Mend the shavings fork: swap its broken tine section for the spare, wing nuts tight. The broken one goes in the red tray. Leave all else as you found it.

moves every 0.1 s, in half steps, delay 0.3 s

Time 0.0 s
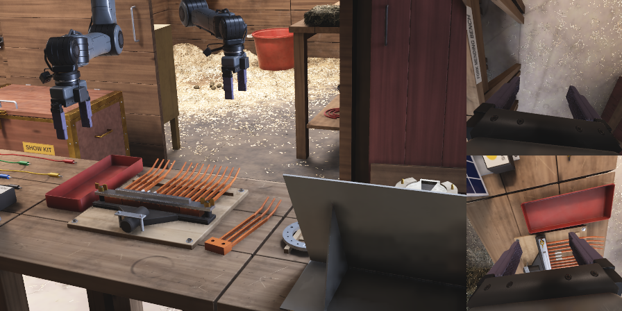C521 R392630651500600500542500591094e402584741 L500638754500600500541500591094e465581838

hold
B500499504
B499496514
B498491528
B496487542
B496483554
B496481562
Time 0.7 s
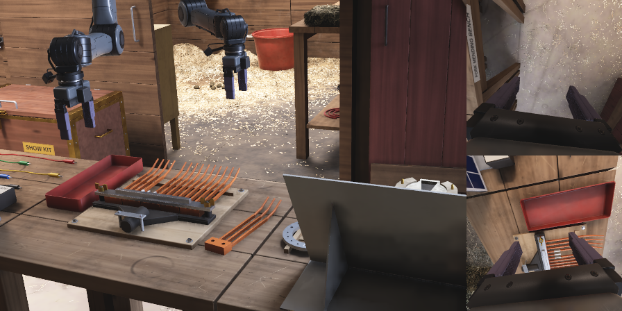C521 R398630649500600500538500593094e404584738 L501638756500600500537500593094e463581838

B495479568
B495478571
B495478570
B496479567
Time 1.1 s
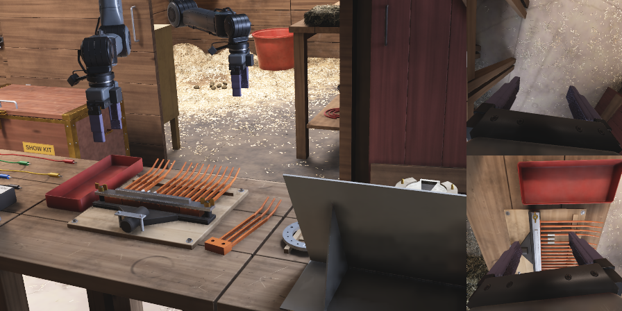C521 R424630640500600500520500598094e413584730 L505638765500600500519500598094e452581839

B496481562
B496484553
B497487542
B498491530
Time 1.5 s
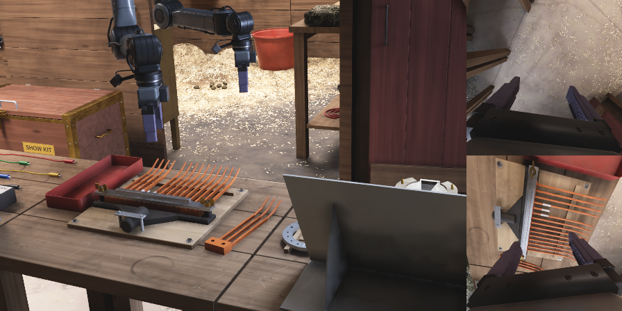C521 R454630637500600500499500600094e424584722 L507638776500600500499500600094e440581837

B499496516
hold
hold
hold
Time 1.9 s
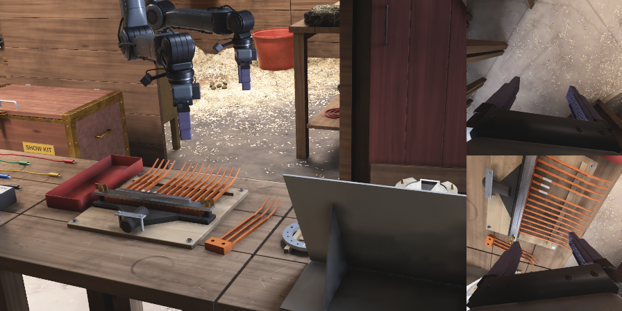C521 R468629638500600500489500599094e430584719 L507638781500600500489500599094e435581835

hold
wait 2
R502498496
R504494490496502500500
R506490484494504502500
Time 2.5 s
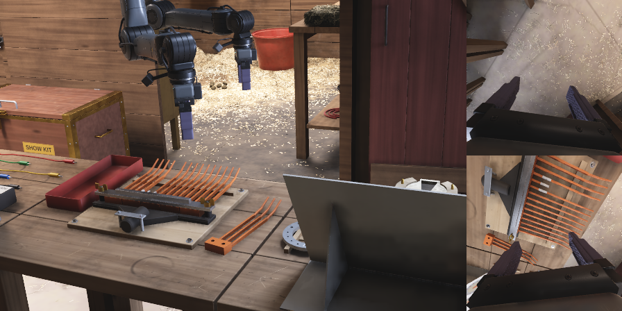C521 R468630638500600500489500599094e430584720 L507638782500600500489500599094e435581835

R508486480492504502500
R514480474490506502500
R518476470488508500500
R518474464486508500500
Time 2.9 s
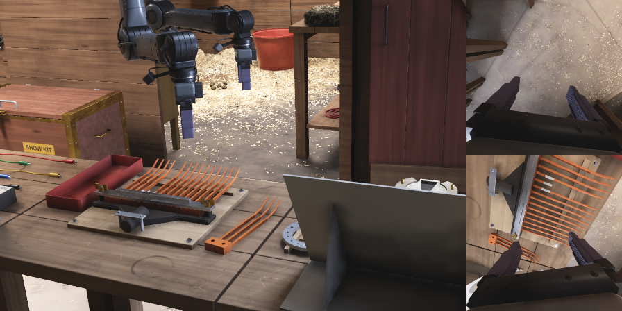C521 R469628635499600496492504600094e429584717 L507638782500600500489500599094e435581835

R522470460484510502500e496494470
R528464458482510500500
R530460456480510498500
R534458456478512498500
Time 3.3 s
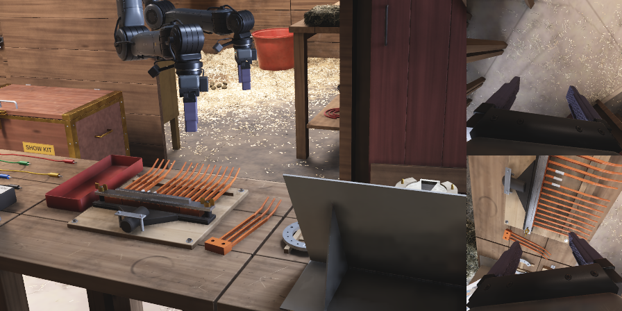C521 R473622627497599485498515599094e428583711 L507638782500600500489500599094e435581835

R538454456476512498500
R542452458476510496500
R546452460474512494500
R550450464474512492500
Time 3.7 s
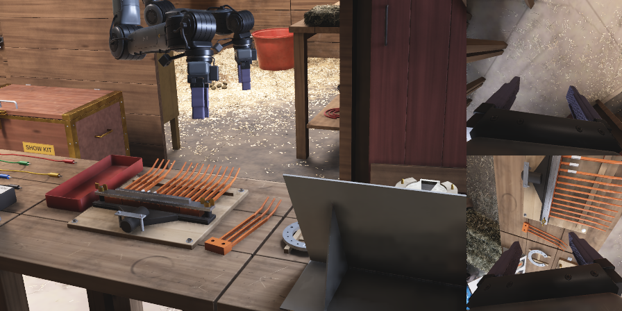C521 R481612617496595469507531595094e425580700 L507638782500600500489500599094e435581835

R552450468474510490500
R554452472474508488500
R558456480474508488500
R560460486476506486500e496462442
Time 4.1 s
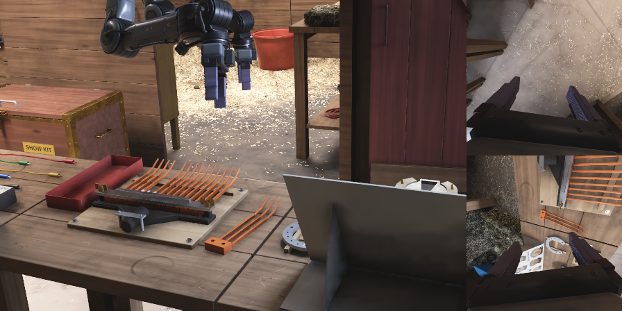C521 R492601609498587451517549586094e422574688 L507638782500600500489500599094e435581835

R558464492476504484500e496456442
R560468498476504482500e494448436
R556476504480502482500e498448442
R550488512484500482500e500448448
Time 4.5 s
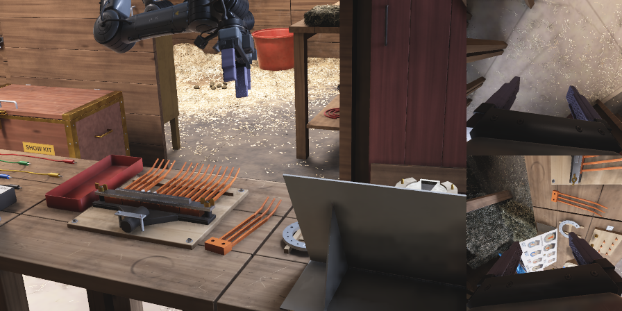C521 R504592605503576435527562574094e421566676 L507638782500600500489500599094e435581835

R542498514486500484500e504444450
R536506514488500484500e506440452
R526514516490498484500e508438456
R516522516492498486500e512436458
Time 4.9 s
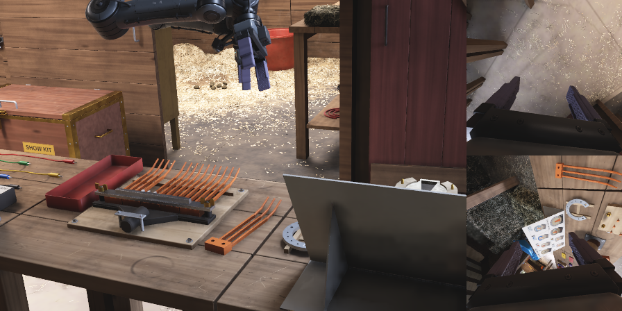C521 R516589607511565425536568564094e422553663 L507638782500600500489500599094e435580835

R504528514494500488500e516434462
R492532510498502488500e520432466
R482536504500504490500e524434470
R472536498500504492500e528430474
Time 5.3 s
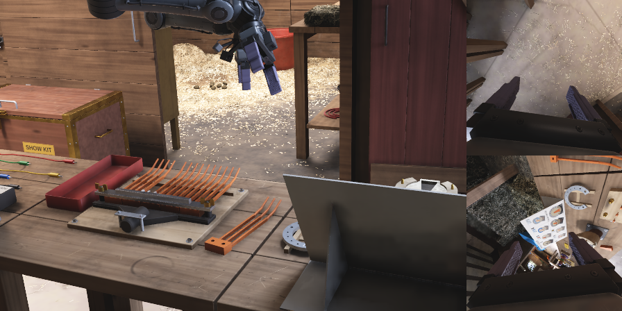C521 R520593610518558420543568559094e424538653 L507638782500600500489500599094e435581835

R464534492500504494500e532428478
R458534486504506496500e538428482
R456532482508504498500e546424490
R460526478516502504500e550418494
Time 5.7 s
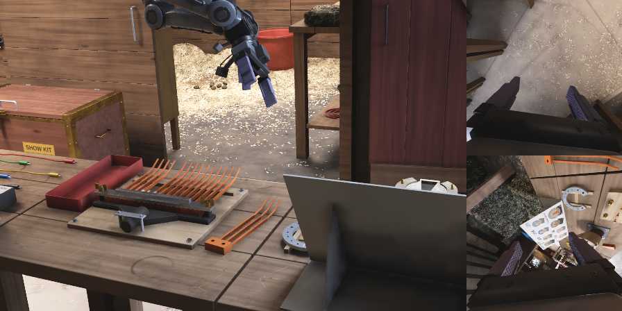C521 R514601610519556419548566557094e431522647 L507638782500600500489500599094e435581835

R466520480524502510500e550424500
R478508486528500512500e542428502
R484500492530498514500e528434508
R488492494530498514500e522444506
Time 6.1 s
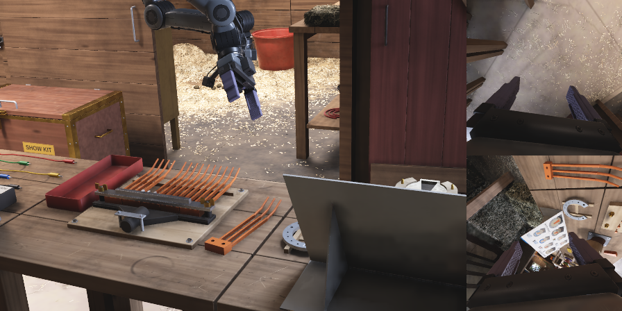C521 R505607606516565425548561563094e441505645 L507638782500600500489500599094e435581835

R486484496530496514500e514442508
R486478498530496512500e506444508
R484474498530496512500e502450508
R480468500528496510500e498452508
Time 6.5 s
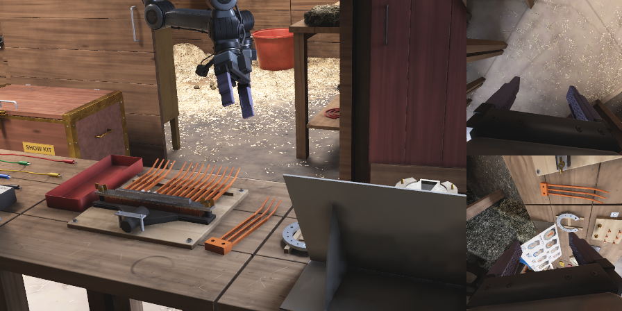C521 R501606604510581442541550577094e446491647 L507638782500600500489500599094e435581835

R478462498526498508500
R474460498524500508500
R472458498524502506500
R472458500524502506500
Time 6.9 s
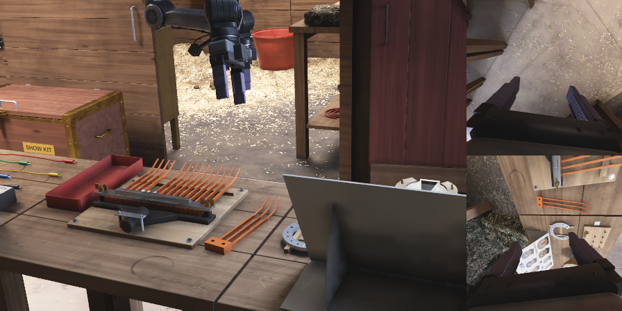C521 R497599604505592461536535587094e446479649 L507638782500600500489500599094e435581835

R472458500522502504500
R472458500518502502500
R472460500518502502500
R472462502518502502500
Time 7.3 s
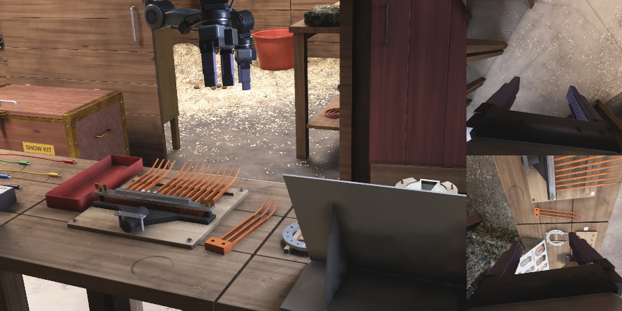C521 R491589604501598478536520591094e443470651 L507638782500600500489500599094e435581835

R476464502514502502500
R478468502512502502500
R480472504512502500500
R482474502510502500500
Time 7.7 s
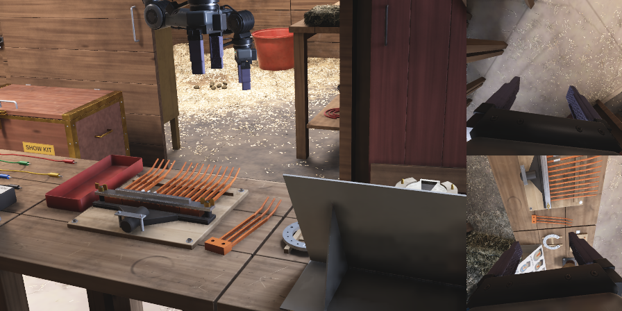C521 R485580604500600490537509592094e440464653 L507638782500600500489500599094e435581835

R486480502508502500500
R490486502506502500500
R492490500504502500500
R496494500
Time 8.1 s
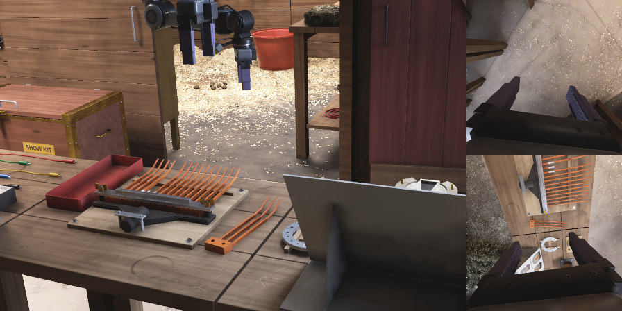C521 R481575605500600498538502592094e437461654 L507638782500600500489500599094e435581835

hold
hold
hold
hold
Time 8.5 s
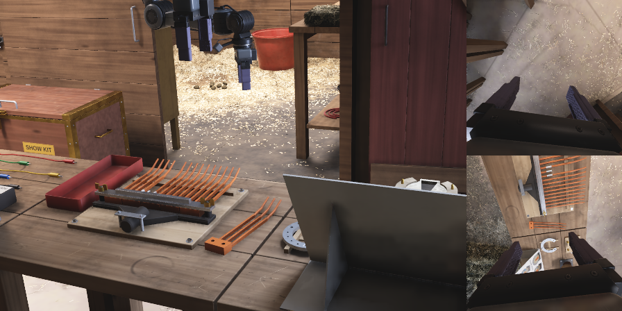C521 R480573605500600500539500592094e436461654 L507638782500600500489500599094e435581835

R500504500 L500504500
R500512500e504508502 L500512500e500512500
R500520500e504518504 L500520500e500524500
R498526500e500526502 L500526500e500530500
R500532500e500532500 L500532500e500534500
R500540500e500538500 L500538500e500538500
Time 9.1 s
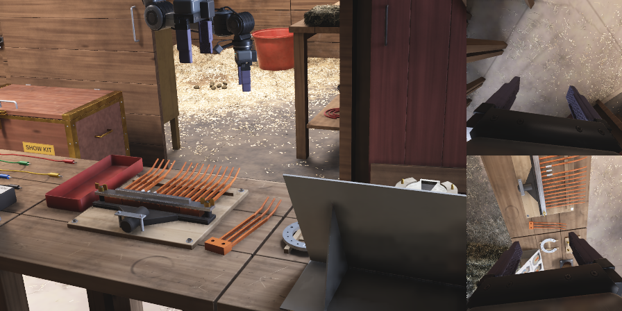C521 R480576605500600500539500592094e437463655 L507640782500600500489500599094e435583835

R500546502e500544498 L500546500e500540500
R500550500e500548496 L500552500e500540500
R500546500e500544498 L500546500e500540500
R500542500e500540500 L500540500e500540500
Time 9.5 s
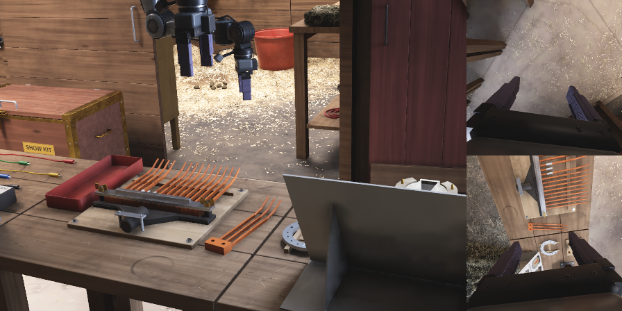C521 R480585605500600500539500592094e437471654 L507649782500600500489500599094e435591835

R500538498e500538500 L500538500e500540500
R500538500e500540500 L500540500e500540500
R500540500e500540500 L500540500e500540500
R500538500e500538500 L500538500e500540500
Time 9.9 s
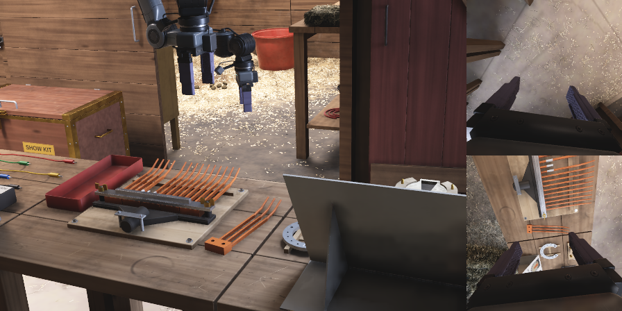C521 R480595605500600500539500592094e437481654 L507659782500600500489500599094e435600835

R500536500e500538502 L500536500e500540500
R500538500e500540500 L500540500e500540500
R500540500e500540500 L500540500e500540500
R500542500e500540500 L498540500e500540500
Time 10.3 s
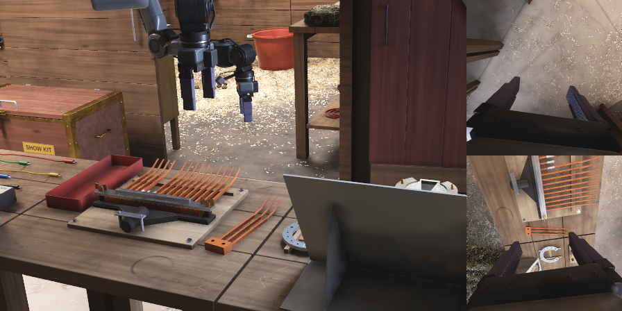C521 R480603605500600500539500592094e437490654 L507668782500600500489500599094e435609835

R500540500e500540500 L500540500e500540500
R500538500e500540500 L500538500e500540500
R500540500e500540500 L500540500e500540500
R500540500e500540500 L500540500e500540500
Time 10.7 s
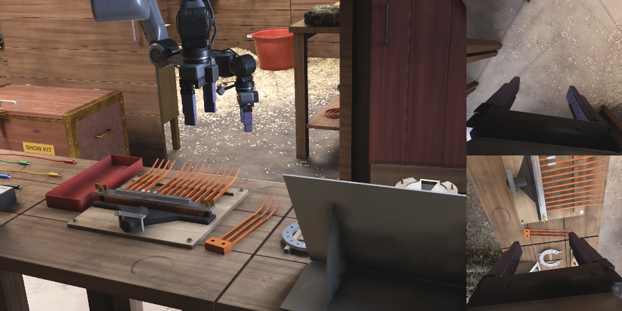C521 R480613605500600500539500592094e437499654 L507677782500600500489500599094e435618836

R500540500e500540500 L500540500e500540500
R500540500e500540500 L500540500e500540500
R500540500e500540500 L500540500e500540500
R500540500e500540500 L500540500e500540500
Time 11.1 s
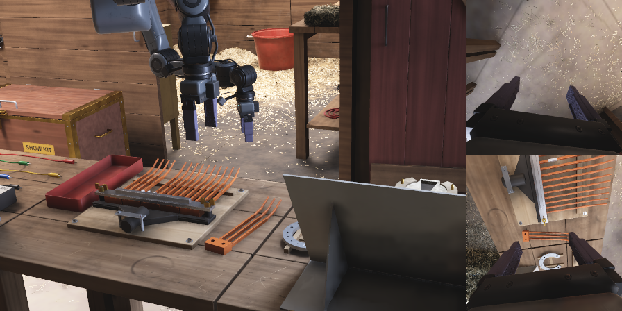C521 R480622605500600500539500592094e437508654 L507686782500600500489500599094e435627836

R500538500e500538500 L500538500e500540500
R500538500e500538500 L500538500e500540500
R500540500e500540500 L500540500e500540500
R500540500e500540500 L500540500e500540500
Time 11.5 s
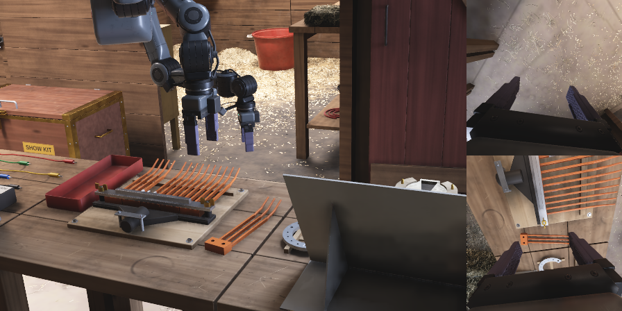C521 R480630605500600500539500592094e437517654 L507695782500600500489500599094e435636836

R500540500e500540500 L500540500e500540500
R500540500e500540500 L500540500e500540500
R500540500e500540500 L500540500e500540500
R500540500e500540500 L500540500e500540500
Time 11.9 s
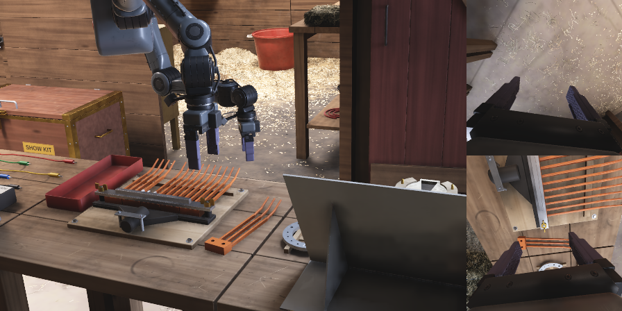C521 R480639605500600500539500592094e437526654 L507704782500600500489500599094e435645836

R500540500e500540500 L500540500e500540500
R500538500e500540500 L500538500e500540500
R500534500e500536502 L500534500e500540500
R500528500e500532504 L500528500e498540500
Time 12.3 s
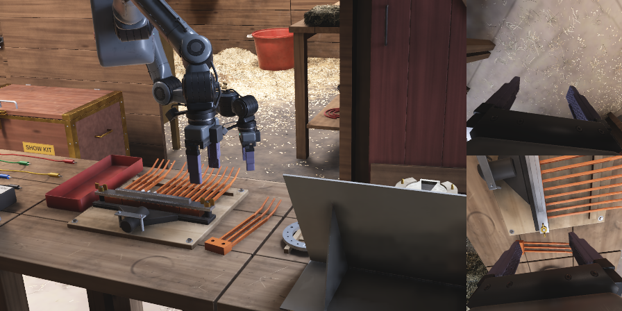C521 R480648605500600500539500592094e437535654 L507713782500600500489500599094e435654836

R500522500e500526504 L500522500e498532498
R500514500e500518500 L500516500e500518500
R500508500e500508500 Le500506500
hold
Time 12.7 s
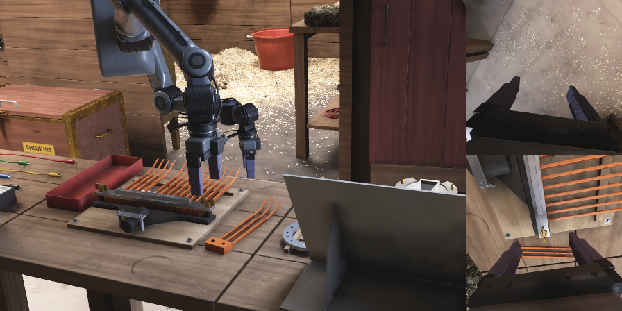C521 R480655605500600500539500592094e437542655 L507719782500600500489500599094e435662835

hold
R500502500500500500460
R500502500502500500460
R500502500502500500460
R500500500500500500500
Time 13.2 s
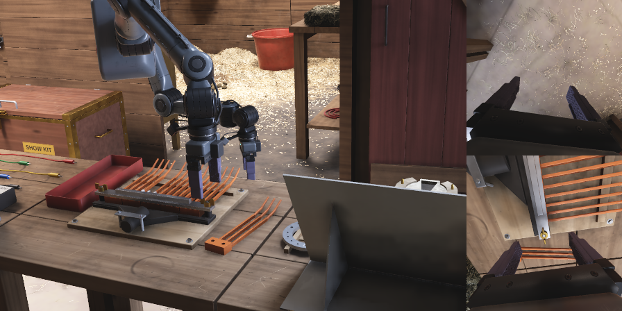C521 R480656605500600500539500592094e437543655 L507720782500600500489500599094e435663835

R500500500498500500460
R500500500500500500465
hold
hold
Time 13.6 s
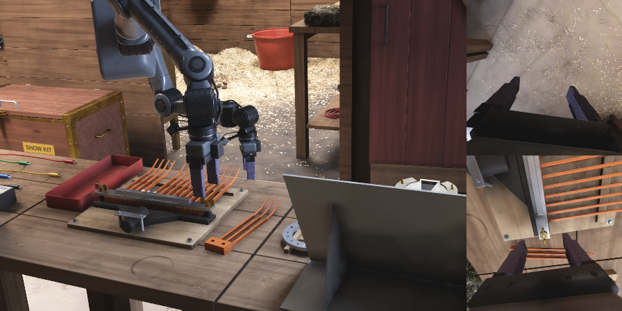C521 R480656605500600500539500592057e437543655 L507720782500600500489500599094e435663835

hold
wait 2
R500520500500504500482
R498536500500506500500
R498536500
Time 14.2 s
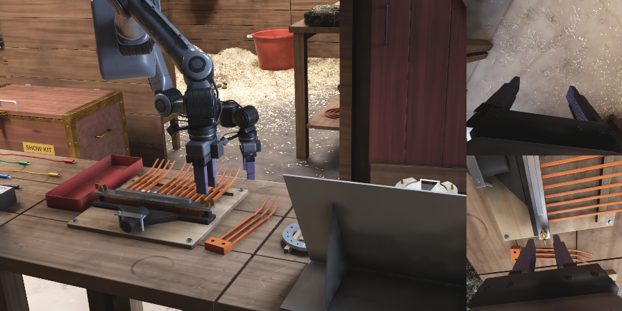C521 R480656605500600500539500592037e437543655 L507720782500600500489500599094e435663835

R500526500
R500514500
hold
hold
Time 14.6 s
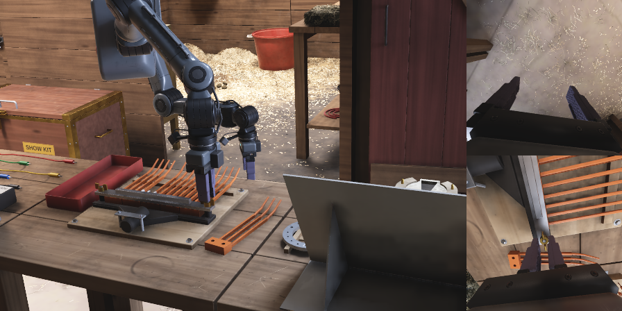C521 R479663605500600500541500591019e438547652 L507720782500600500489500599094e435663835

R500500500498502500482
hold
R500500500500500500500
hold
hold
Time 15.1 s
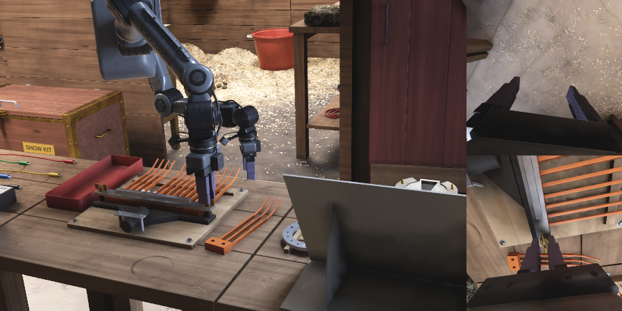C521 R479663605500600500542500591019e437548652 L507720782500600500489500599094e435663835

hold
R500500500500494500500
R502500500500466500500
R502500500500436500500
